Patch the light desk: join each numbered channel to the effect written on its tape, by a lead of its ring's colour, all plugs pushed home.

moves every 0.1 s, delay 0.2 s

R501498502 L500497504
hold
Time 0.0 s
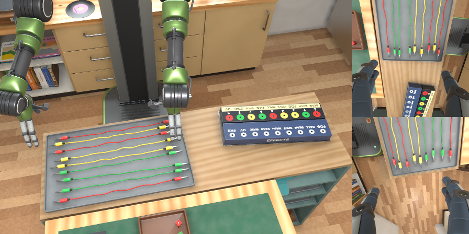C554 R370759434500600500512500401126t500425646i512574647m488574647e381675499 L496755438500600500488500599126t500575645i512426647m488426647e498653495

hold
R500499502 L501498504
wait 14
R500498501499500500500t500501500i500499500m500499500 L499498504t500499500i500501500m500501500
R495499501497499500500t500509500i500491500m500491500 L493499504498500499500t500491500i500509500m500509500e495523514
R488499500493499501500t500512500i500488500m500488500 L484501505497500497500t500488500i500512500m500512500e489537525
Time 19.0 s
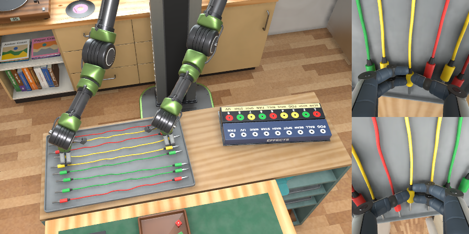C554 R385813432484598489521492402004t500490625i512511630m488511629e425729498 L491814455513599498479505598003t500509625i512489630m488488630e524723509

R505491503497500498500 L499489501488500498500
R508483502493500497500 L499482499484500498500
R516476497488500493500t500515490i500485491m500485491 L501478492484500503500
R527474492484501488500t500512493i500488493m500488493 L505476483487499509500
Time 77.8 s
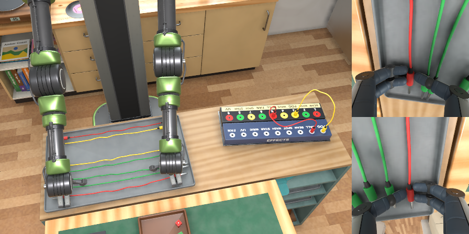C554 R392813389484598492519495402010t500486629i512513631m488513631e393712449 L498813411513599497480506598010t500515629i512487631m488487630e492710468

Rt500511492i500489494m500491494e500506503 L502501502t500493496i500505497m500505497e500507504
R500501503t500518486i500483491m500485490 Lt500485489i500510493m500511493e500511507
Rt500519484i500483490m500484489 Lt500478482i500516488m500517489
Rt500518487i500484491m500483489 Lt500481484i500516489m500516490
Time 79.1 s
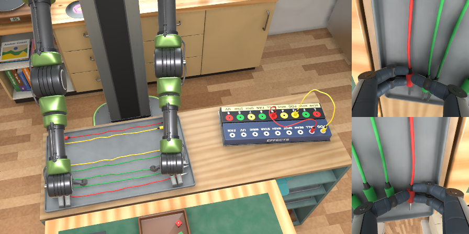C554 R392814389484598492519495402004t500490625i512512630m488511630e393714450 L498814410513599496480506598003t500509625i512489630m488488630e492712469

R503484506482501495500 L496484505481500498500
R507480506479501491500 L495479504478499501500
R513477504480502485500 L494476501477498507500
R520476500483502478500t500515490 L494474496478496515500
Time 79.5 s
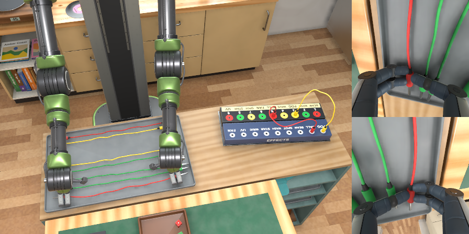C554 R393812388487597481519484403004t500490625i512511630m488511630e390729464 L498812410515598486480517597003t500509625i512489630m488488630e491729484

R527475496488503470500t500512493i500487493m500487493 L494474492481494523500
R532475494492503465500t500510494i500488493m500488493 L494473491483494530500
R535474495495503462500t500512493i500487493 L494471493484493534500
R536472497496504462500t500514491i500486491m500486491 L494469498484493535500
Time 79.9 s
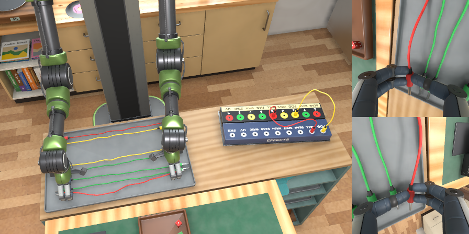C554 R398805388505593463511463408004t500490625i512511630m488511630e387739478 L496805409505593464474536590003t500509625i512489630m488488630e492739499

R536471501497505461500t500516490i500484490m500484490 L494467502483492535500
R536471504497506461500t500517488i500485490m500482489 L494466507482491535500
R536470505497507461500 L494465510482490534500
R536471507498508461500i500484490m500482488 L493464513481489534500
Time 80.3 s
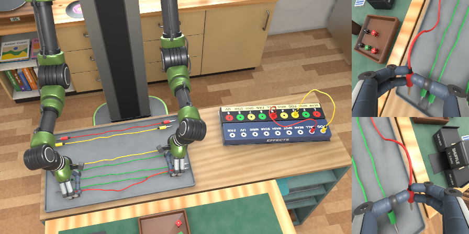C554 R410797387538583458491458410003t500490626i512510630m488512631e383741481 L493796407477582449454537581003t500509625i512489630m488488630e497743506

R535471508498510461500 L493464514481488533500
R535471510498510462500 L493464517480487533500
R536471511498511462500 L493463519480486532500
R535472512498512463500 L493464520480486531500
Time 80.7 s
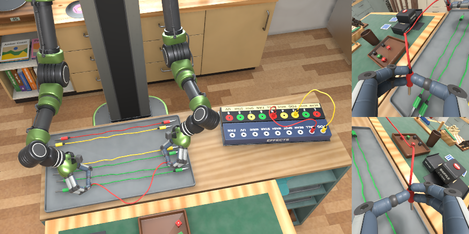C554 R422788388564561452468464412003t500490626i512509630m488512631e381743486 L490785409458559431433531567003t500509625i512489630m488488630e499747518

R534473512499512464500 L492465520481486530500
R530476511499511468500 L493469518483487526500
R524481509500509475500 L494475515487489521500
R516487507500506483500 L496483511491492514500
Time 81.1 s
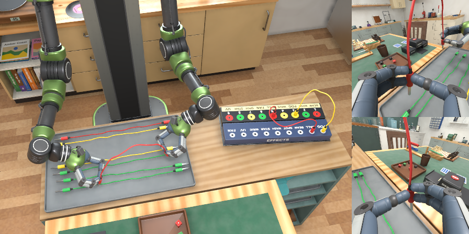C554 R433779391575532443446480418003t500490626i512509630m488512631e381747494 L488773414455528415416518551003t500509625i512489630m488488630e495751532

R508492504500503490500 L498490507494496508500
L499495504497498504500
hold
L500499501
